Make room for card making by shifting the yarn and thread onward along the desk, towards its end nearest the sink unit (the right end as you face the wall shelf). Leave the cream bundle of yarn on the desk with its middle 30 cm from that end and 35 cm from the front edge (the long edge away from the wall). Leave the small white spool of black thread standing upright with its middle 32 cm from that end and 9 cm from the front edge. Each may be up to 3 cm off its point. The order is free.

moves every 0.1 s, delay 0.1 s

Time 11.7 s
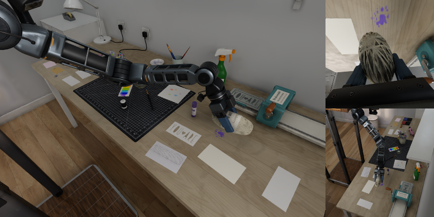C542 R563633367547583469554501584059e449595417

R534522488
R522526493
R513525498
R506521501
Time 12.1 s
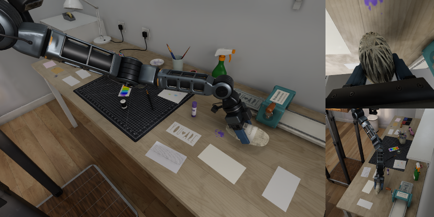C542 R575644361548582469554501584059e461588404

R502515502501499500535
R500508501
hold
hold
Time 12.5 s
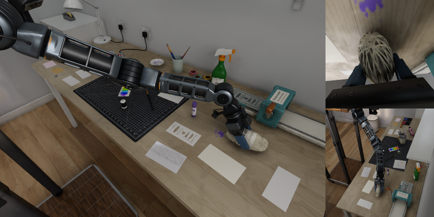C542 R577651361548583470553500585065e462587400

hold
hold
hold
hold
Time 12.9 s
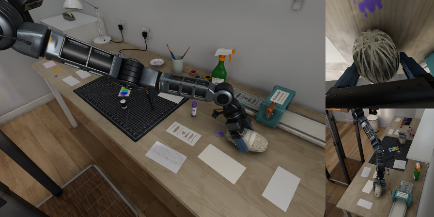C542 R577650362548583470553500585094e462587400

hold
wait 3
R498498501
hold
hold
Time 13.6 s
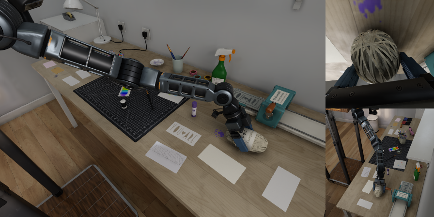C542 R576650362548583470553500585094e462588400

hold
R494485503
R488472506
R480462510500501500500
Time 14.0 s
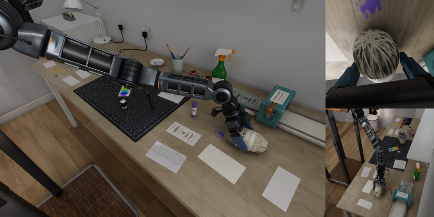C542 R575647363548583470553500585094e461588402

R472460512501503502500e483504532
R463465516503506505500e482501533
R455474518505509508496
R448485519507511510500
